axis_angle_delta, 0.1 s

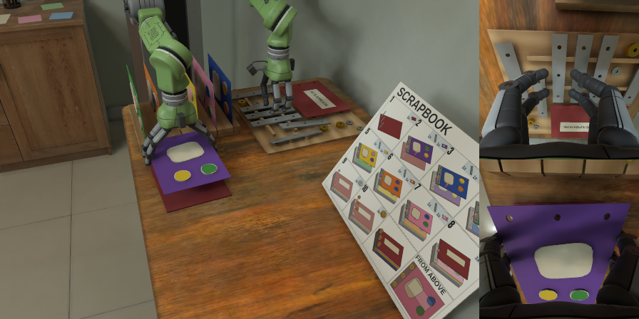R 574 -350 46, 0 -1 -100, 26 97 -1, 126, tips 18 -86 138, 18 86 138, -18 86 138, -18 -87 138. L 568 -23 74, 0 0 -100, -95 30 0, 33, tips 18 24 147, 18 -25 147, -18 -24 146, -18 25 147. Base. Camera 1350 -750 654, -64 49 -59, 61 79 0

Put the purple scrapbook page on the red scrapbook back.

right position: 0.0 0.1 -0.2; rotation: -0.99 -0.11 0.01 0.6; thumb: 0.0 2.9 1.0; index: 0.0 -4.2 1.1; middle: 0.0 -4.3 1.1; ring: 0.0 5.2 1.2
left position: 0.0 0.0 0.0; gripper: 3.3; thumb: 0.0 0.0 0.0; index: 0.0 0.0 0.0; middle: 0.0 0.0 0.0; ring: 0.0 0.0 0.0
base: 0.0 0.0 0.0
